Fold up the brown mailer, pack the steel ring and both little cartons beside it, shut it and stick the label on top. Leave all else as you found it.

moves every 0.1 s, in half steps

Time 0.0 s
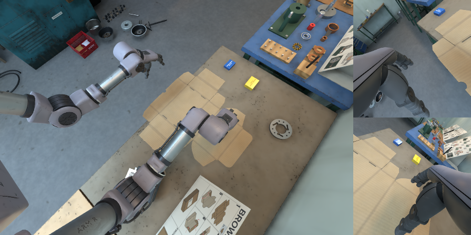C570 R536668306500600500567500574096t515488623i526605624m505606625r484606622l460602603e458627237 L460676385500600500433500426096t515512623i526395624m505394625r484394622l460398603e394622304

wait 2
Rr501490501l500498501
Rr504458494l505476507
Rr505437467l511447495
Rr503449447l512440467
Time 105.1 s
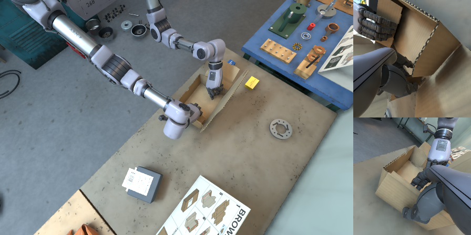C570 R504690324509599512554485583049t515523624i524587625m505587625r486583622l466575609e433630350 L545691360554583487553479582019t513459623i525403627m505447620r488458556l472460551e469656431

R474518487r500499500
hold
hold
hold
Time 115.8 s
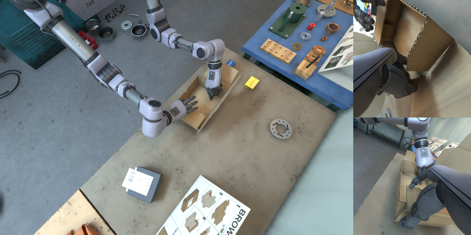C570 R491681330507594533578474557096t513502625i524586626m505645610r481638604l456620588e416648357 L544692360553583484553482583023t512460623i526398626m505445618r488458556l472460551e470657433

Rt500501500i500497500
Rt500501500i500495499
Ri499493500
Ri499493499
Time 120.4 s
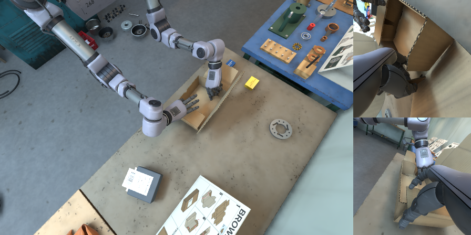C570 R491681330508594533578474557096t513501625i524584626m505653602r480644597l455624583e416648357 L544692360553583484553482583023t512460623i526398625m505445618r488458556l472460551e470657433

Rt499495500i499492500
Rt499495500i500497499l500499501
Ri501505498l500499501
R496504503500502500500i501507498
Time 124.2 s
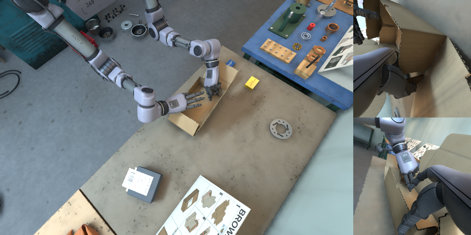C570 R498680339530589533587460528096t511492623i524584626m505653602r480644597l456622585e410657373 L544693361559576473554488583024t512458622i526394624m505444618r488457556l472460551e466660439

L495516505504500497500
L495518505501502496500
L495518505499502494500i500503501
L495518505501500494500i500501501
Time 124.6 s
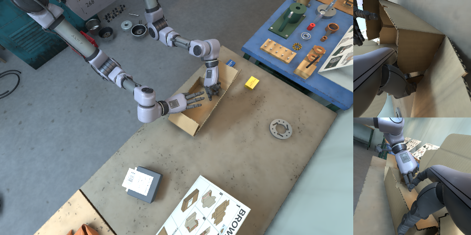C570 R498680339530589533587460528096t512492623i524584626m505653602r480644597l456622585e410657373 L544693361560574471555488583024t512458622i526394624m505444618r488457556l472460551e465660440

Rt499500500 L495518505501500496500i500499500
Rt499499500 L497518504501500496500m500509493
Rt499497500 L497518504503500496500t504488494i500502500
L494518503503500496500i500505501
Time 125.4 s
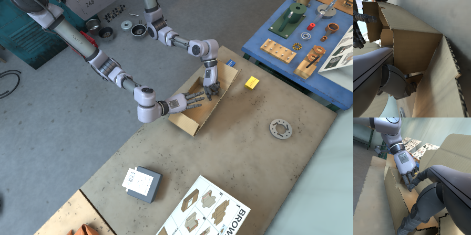C570 R498680339530589533587460528096t511488622i524584626m505653602r480644597l456622585e410657373 L543693361563571467555489583023t512458621i526395624m505444617r488457556l472460551e464661442

hold
Rt500501501 L497518504503498496500
Rt500502501
hold
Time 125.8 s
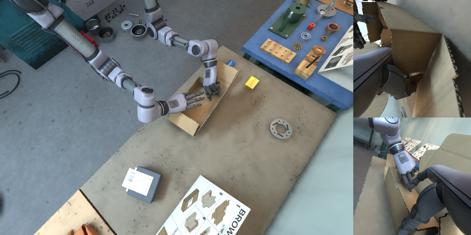C570 R498680339530589533587460528096t511489623i524584626m505653602r480644597l456622585e410657373 L543693361563570467555490583023t512458621i526395624m505444617r488457556l472460551e464661442

hold
Rt500501500
Rt500502500 L497518506505498495500
Rt500503501
Rt500503501
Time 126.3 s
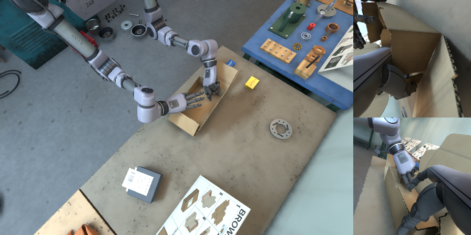C570 R497680339530589533587460528096t511489623i524584626m505653602r480644597l456622585e410657373 L543693361564569466555489583023t512458621i526395624m505444617r488457556l472460551e463662442

L497518504503498496500
hold
L497518506503500496500
hold
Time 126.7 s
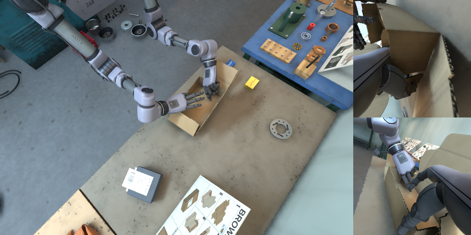C570 R498680339530589533587460528096t511491623i524584626m505653602r480644597l456622585e410657373 L543693361564568465556490582023t513458621i526395624m505444617r488457556l472460551e463662443

L499518504505498495500
L497518504
hold
Rt500501500
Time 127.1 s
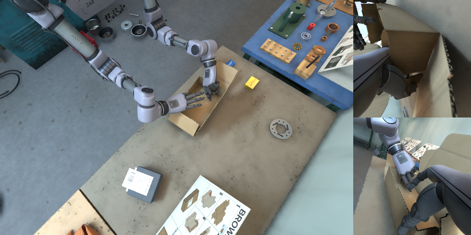C570 R498680339530589533587460528096t511491623i524584626m505653602r480644597l456622585e410657373 L543693361565568465556490583023t513458621i526395624m505444617r488457556l472460551e463662443

L499518506503498496500
hold
L497518504503498494500
L497518504
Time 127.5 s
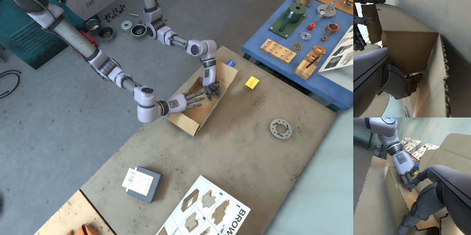C570 R498680339530589533587460528096t511491623i524584626m505653602r480644597l456622585e410657373 L543693361566566464556490583023t513458621i526395624m505444617r488457556l472460551e462662444

Rt499500500 L499518504503500496500
L499518504505500495500
Rt499499500 L497518504505498495500
Rt500499500
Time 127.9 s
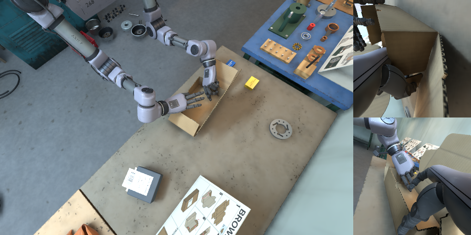C570 R498680339530589533587460528096t511491623i524584626m505653602r480644597l456622585e410657373 L543693361566565463556490582023t513458621i526395624m505444616r488457556l472460551e462662444

L498500500500500500500
Rt500500499
Rt500501500 Li500504502
Rt500501500 Li500501501m500508494
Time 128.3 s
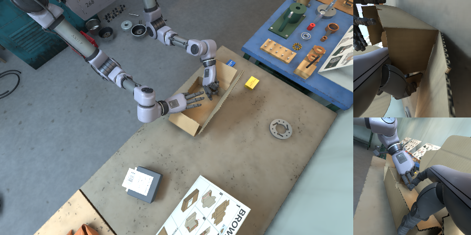C570 R497680339530589533587460528096t511490623i524584626m505653602r480644597l456622585e410657373 L543692361566565463556491582021t513458621i525399626m505444616r488457555l472460551e462662444

Li500498500
Rt500499500
Lt503488494
L498506500
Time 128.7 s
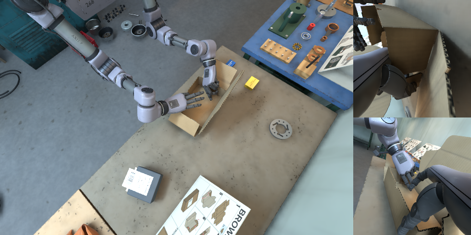C570 R497680339530589533587460528096t511490623i524584626m505653602r480644597l456622585e410657373 L543692361566565463556490582021t513458621i526398625m505444616r488457555l472460551e462662444

L498508500
L498510500
hold
L498512502
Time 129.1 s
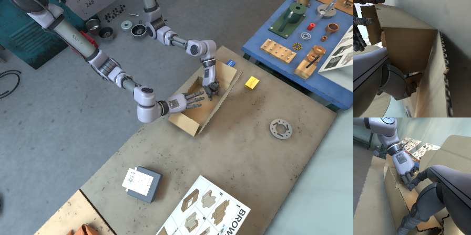C570 R497680339530589533587460528096t511489623i524584626m505653602r480644597l456622585e410657373 L543693361566565463556490582022t513458621i526398625m505444615r488457555l472460551e462662444

hold
L498512500
hold
hold
R490498503
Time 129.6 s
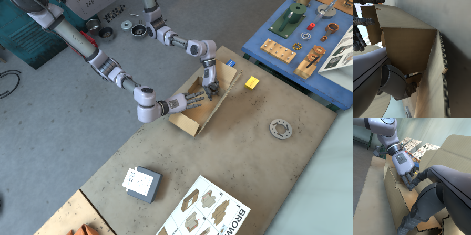C570 R497680339530589533587460528096t511489623i524584626m505653602r480644597l456622585e410657373 L543693361566565463556490582022t513458621i526398625m505445615r488457554l472460551e462662444

R483494506
R481494507
R483494506
hold
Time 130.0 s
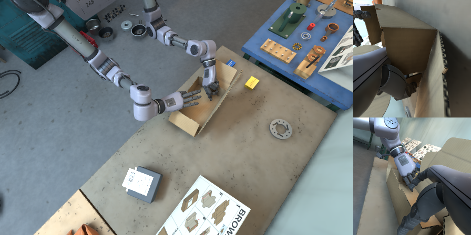C570 R494678340530589533587460528096t511489623i524584626m505653602r480644597l456622585e407658374 L543693361566565463556490582022t513458621i526398625m505445615r488457554l472460551e462662444

Li500497499m500508494
Li501494498
R498500500 Li501493497
R496496501t504504502i500499500m500478517r502478518l502492509 Li501493497
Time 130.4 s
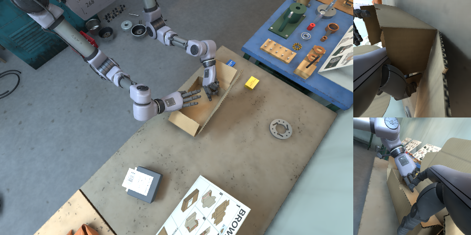C570 R494678340530589533587460528096t511489623i524584626m505653602r480644597l456622585e407659375 L544693361566565463556490582024t513458621i526393624m505445615r488457554l472460551e462662444

R491474495t504507502i500496500m500448523r504457524l505477520 Li501494497m500508493
R486452488t503510501m500449519r504458520l506475519
R484440484t501510500i500495500m500465506r503471507l504480513
R480444483r501486501
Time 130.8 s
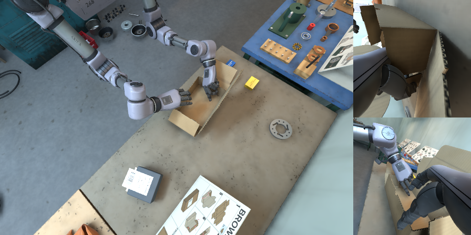C570 R491668338530590533587460528071t515502626i523579626m505597625r485597622l462596606e407658372 L544693361566565463556490582024t513458621i526392623m505445614r488457554l472460551e462662444

R476454471496494497500t500504499m500492500r501490500l501495502
R472468455491488493500t500502498m500492500r501490500l501495502
R469476450489484491500t500505499m500490500r501490500l501494501
R469478448487482492500t500508500m500489500r501489500l501493501
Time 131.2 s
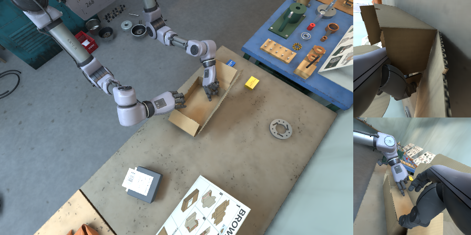C570 R486662330531590530583459537062t515506624i523578626m505588625r486586621l463588609e402657361 L544693361566565463556490582025t513458621i526392623m505445614r488457554l472460551e462662444

R469480448487482492500t500505500m500494500r500495500l501495500
R470482445487484492500t500510500i500495499m500499500r500496500l501494500
R476492443489486491500t499500500i500500499m500499500r500499500l500500499
R484502440491488491500t500502500i500501500m500496500l500498500
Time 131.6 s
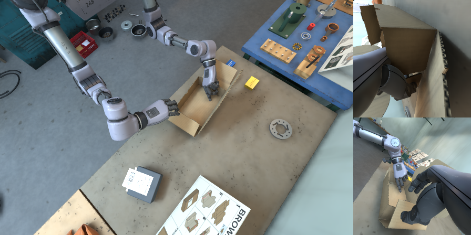C570 R480658318534591525575458551050t515514624i523575625m505583625r486579621l465581609e397652347 L544693361566565463556490582025t513458621i526392623m505445614r488457554l472460551e462662444

R486508439493488491500t500504500i500500501m500498500l500498500
R486510437491488491500t501518497i499492499m500496499
R488510437491488493500t500501500i500501500m500499500
R488508443493490493500m500499500
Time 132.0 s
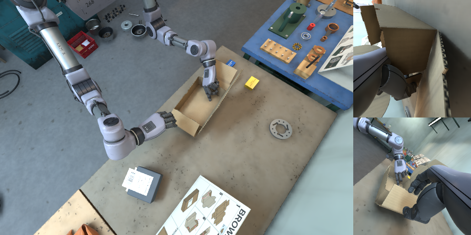C570 R478660304538590523567457560037t515524623i523573625m505578625r486579622l465579609e396645336 L543693361566565463556490582025t513458621i526392623m505445614r488457554l472460551e462662444

R491504463495494495500
hold
hold
hold
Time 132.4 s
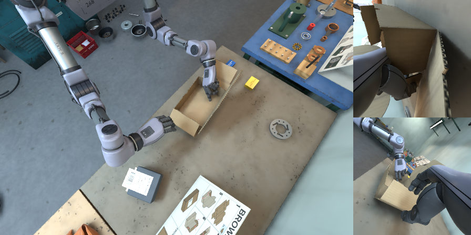C570 R477660299539589522564456563048t515515624i523578625m505579625r486579621l465579609e396643333 L544693361566565463556490582025t513458621i526391623m505445613r488457554l472460551e462662444

R511530488492498503500
R519562479487496506500
R520574485487496508500
R516574498485498510500
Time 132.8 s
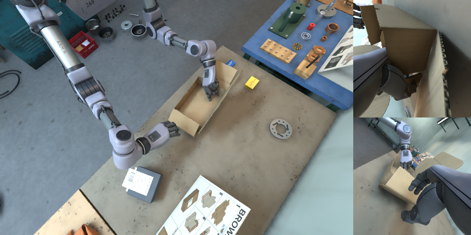C570 R480673296535592516564464568048t515515624i523578625m505579625r486579621l465579609e402641334 L543693361566565463556490582025t513458621i526391623m505445613r488457554l472460551e462662444

R518572514485498512500
R522564527489498512500
R527534535495494505500
R529504538500490498500
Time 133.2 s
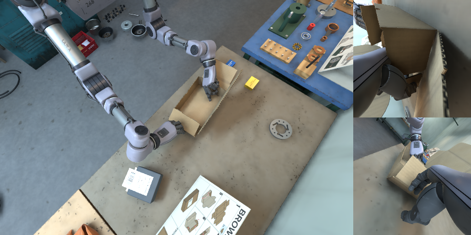C570 R485683302530595512563472572047t515515624i523576625m505579625r486579622l465579609e409642340 L543693361566565463556490582025t513458621i526391623m505445613r488457554l472460551e462662444

R529484536507488493500
R529480538511486490500
R531480538513486490500i500502500
R529482536513490490500 Li499506502
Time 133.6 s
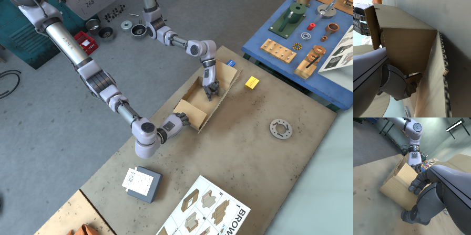C570 R492679310534591522554462575047t515515624i523577625m505578625r486579622l465579609e414640341 L543693361566565463556490582025t513458621i526391623m505445613r488457554l472460551e462662444

R530486540509492493500i500503500 Li499508503m500508494
R530490544502492498500
R532496546495494507500 Li500501500
R532502546488500516500 Lt503487494i500498500
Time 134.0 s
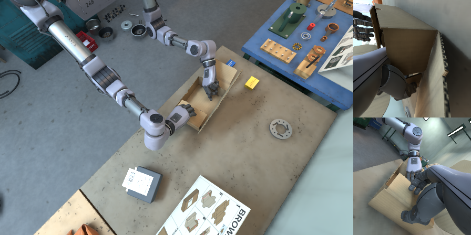C570 R499677320532592523551463578049t515515624i523579625m505578625r486579621l465579609e419640345 L543693360566565463556490582021t513458621i526398626m505445613r488457554l472460551e462662444

R525510537483502522500 Li501494498m500508494
R518518528481504527500i500499500
R510528515483504526500 Li500499500
R505536507483502526500 Li500503501m500508494
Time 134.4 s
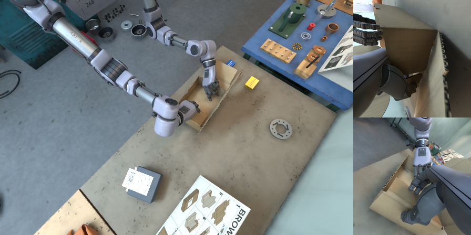C570 R502682324514598510558483580049t515514624i523579625m505578625r486579622l465579609e427639354 L543693360566565463556490582024t513458621i526394624m505445613r488457554l472460551e462662444

R503538504485500524500 Li499507502
R503536504487500522500t501502500 Li499509503
R500524502492500513500 Li499510503m500508494
Li499510503
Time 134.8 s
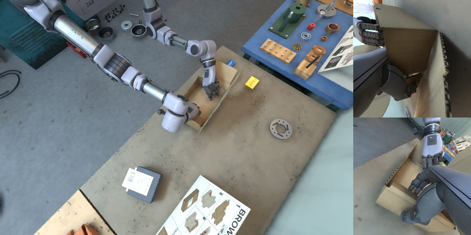C570 R502688324502600503559497581049t515515625i523579625m505579625r486579621l465579609e432635356 L543693360566565463556490582021t513459621i525400626m505445612r488457554l472460551e462662444

hold
hold
R497510496496506503500i500499500r500498500l500498500
R495518493495512505500t500501500i500495500r500495500l501495500
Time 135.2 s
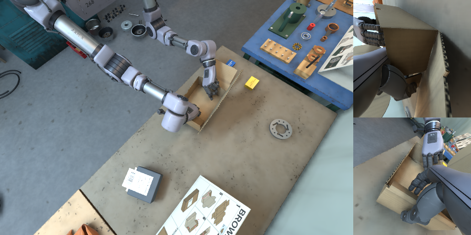C570 R502689324501600501561499579048t515515625i523578625m505579625r486578622l465578609e432636357 L543693360566565463556491582019t513459621i525403627m505445612r488457554l472460551e462662444

R493522495493508505500
R493520495493502505500t500501500i500501500r500496500l501496500
R495514495t500508499i500499500m500498500
R495508495498496500500i500498500r500499500
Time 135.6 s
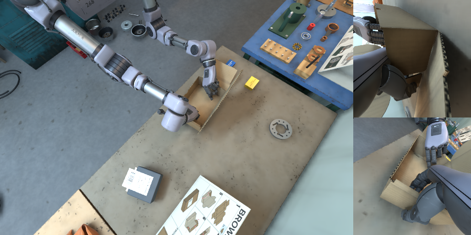C570 R500693322498600497563503578042t515520624i523576625m505578625r487574621l466573609e432636358 L543693360566565463556491582019t513459621i525403627m505445612r488457554l472460551e462662444

R493506495502494498500t500507499m500498500l500499500
R493502495506496497500t500505500i500496500m500497500l501497500
R491500493509496495500t500504500m500497500
R491500491511496492500t500503500i500496500m500497500l501497500
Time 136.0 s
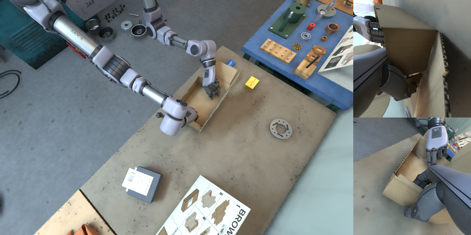C570 R499693321501600502560498580033t516526624i523574625m505575625r487574622l467571609e431635355 L543693360566565463556491582019t513459621i525403627m505445612r488457554l472460551e462662444

R491500491511496492500t500503499i500495499m500496499l501497500
R493498491511494492500t500504499i500494499m500496499r500499500
R493498493511494492500t500505499i500494499m500496499
R493498493507496493500t500505499i500494499m500497500r500499500l500498500
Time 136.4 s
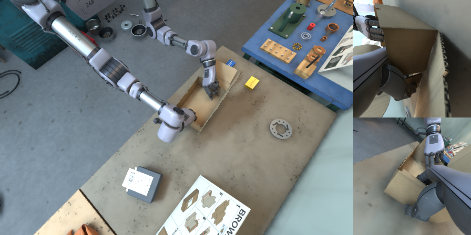C570 R498693320507599510556488582025t516531623i523570625m505571624r487573622l467568609e430633350 L543693360566565463556491582019t513459621i525403627m505445612r488457554l472460551e462662444

R495498495503498496500t500505499i500494499m500497500r500499500
Rt500506499i499494499m500497500r500499500l500498500
Rt500506499i499493499m500497500r500498500l500498500
Rt501506499i499493499m500497500l501497500
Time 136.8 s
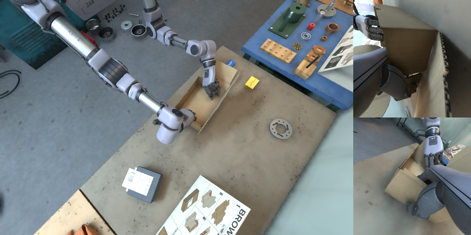C570 R498693320508599511556486582015t516537621i522566625m505567625r487572622l468566609e429633349 L543693360566565463556491582019t513459621i525403627m505445612r488457554l472460551e462662444

Rt501506498i499492498m500496499r500498500l501497500
Rt501507498i499492498m500496499r500498500l501497500
Rt501507498i499492498m500496499r500498500 Li501492497
Rt501508497r500498500 Li501493498m500508494
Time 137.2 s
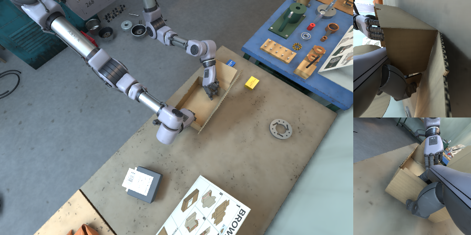C570 R498693320508599511556487582008t516540621i522562624m505563624r487569621l469563609e429633348 L543693360566565462556491583020t513459621i525402627m505445612r488457555l472460551e462662444

Rt501509497i499492498m500497500r500498500l500498500 Li501493497
Rt501510497i499492498m500497500r500498500 Li501486495m500508493
Rt501512496i499491497m500496499r500497499l500498500 Li502484494
Rt501513495i499490497m500496499l500497499 Li501489497
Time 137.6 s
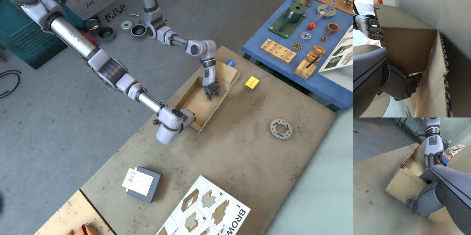C570 R498693319508599511556487582005t516541621i522561624m505562624r487567621l469562610e429633348 L544693361566565463556491583025t513458621i526392623m505445612r488457554l472460551e462662444

Rt501514494i499490497m500495499r500498500l500497499
Rt502515494i499489497l500497499 Li499509503
Rt502517493i499488496m500495498r500499500l499499500 Li499510504
Rt502518492m500494498r500498500l499499500 Li499510504m500508493
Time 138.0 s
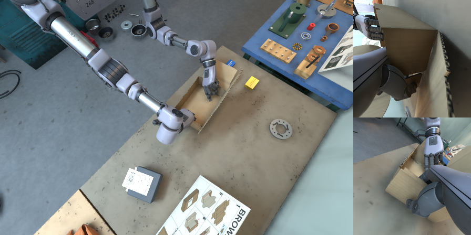C570 R498693319508599511556487582004t516542621i522560625m505561624r488565621l469562609e429633348 L543693360566565463556490582024t513459621i526393624m505445611r488457554l472460551e462662444

R500504502498500502500t503520491i499486495m500493497r500497499l499499500
R500508502495500505500t503521490l499498500 Li499510503
R500510502493500505500t503522490i499485495r500498500l499498500 Li499510503m500507494
R499514504493502505500t503523489i499484494m500492497l499498500
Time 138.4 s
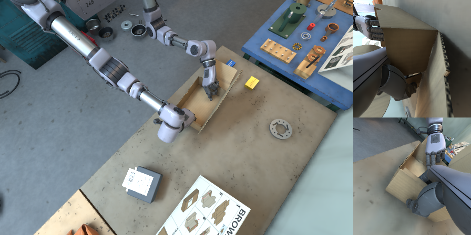C570 R498693319505600507556491583003t516542621i522560625m505561624r488562621l469562609e430633349 L543693360566565463556491582021t513459621i525401626m505445610r488457554l472460551e462662444

R499518504493502507500t503523488r500498500l499497499
R499522504493500507500t503524488r500497499l499497499
R499526504493500507500t504525487i499482493m500491497
R499530504493500507500t504526487l500499500
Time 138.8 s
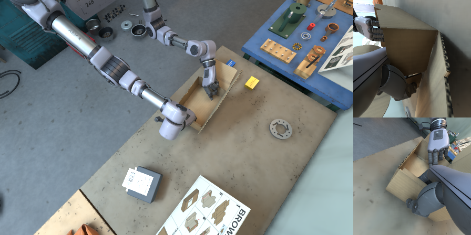C570 R498694319501600502556498583003t516542621i522560625m505560624r488561620l469560609e431633351 L543693360566565463556491582019t513459621i525404627m505446610r488457554l472460551e462662444

Rt503527485i498481492
R497528504498502502500
Rt503528484i498480491m500490496
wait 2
R497530504
R497532504
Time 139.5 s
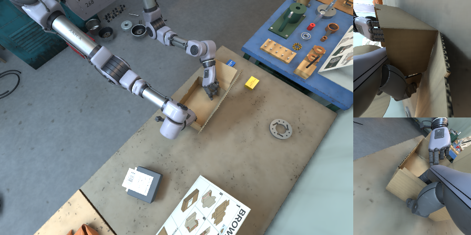C570 R498694319501600501556499583003t517543621i522560624m505560624r488561620l469561609e432633352 L543693360566565463556491582019t513459621i525404627m505446610r488457554l472460551e462662444

hold
R495534505
R495536505
R495538505
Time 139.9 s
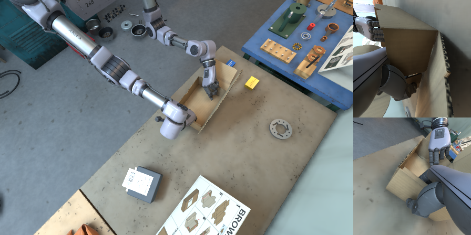C570 R498694319501600501556498583003t517543621i522560624m505560624r488561620l469561609e432633352 L543693360566565463556491582019t513459621i525404627m505446610r488457554l472460551e462662444

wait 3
R495536507
hold
R495538505
hold
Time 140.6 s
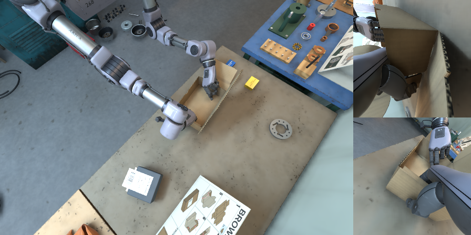C570 R499695319501600501556498583003t517543621i522560624m505560624r488561620l469561609e432632351 L543693360566565462556491582019t513459621i525404627m505446610r488457554l472460551e462662444

R495538507
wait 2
R493538507
hold
R493540507
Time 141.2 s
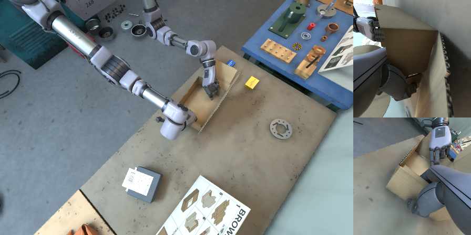C570 R499695319501600501556499583003t517542621i522560624m505560624r488561620l469561609e432632351 L543693360566565463556491582019t513459621i525404627m505446610r488457554l472460551e462662444

hold
R493540507
hold
hold
R493538507
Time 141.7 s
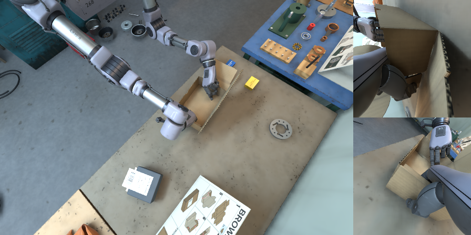C570 R499696319501600501556498583003t517542621i522560624m505560624r488561620l469561609e432632351 L543693360566565463556491582019t513459621i525404627m505446610r488457554l472460551e462662444

hold
R491540507
hold
R491542507
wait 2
R493532507t501515494i499490497m500495499r500499500
R491522507t500501500i500499500m500499500r500499500l500500501
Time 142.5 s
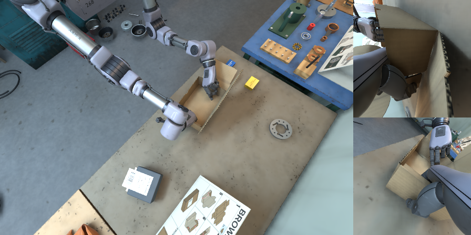C570 R499696319501600501556498583003t517542621i522560624m505560624r488561620l469561609e432632351 L543693360566565462556491582019t513459621i525404627m505446610r488457554l472460551e462662444

R491512507t500499500i500501500m500501500r500501500l500501500
R493502507
R493492505
R496482503l500501500
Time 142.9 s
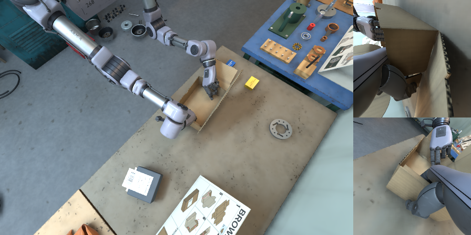C570 R498695320500600501556499583007t516540621i522562624m505562624r488562620l469561609e431634352 L543693360566565462556491582019t513459621i525404627m505445610r488457555l472460551e462662444

R498480500r500499500 Li501493498m500507494
R498486498
R498494498 Li501493498
R498498498t501503499m500499499 Li501493498m500507494
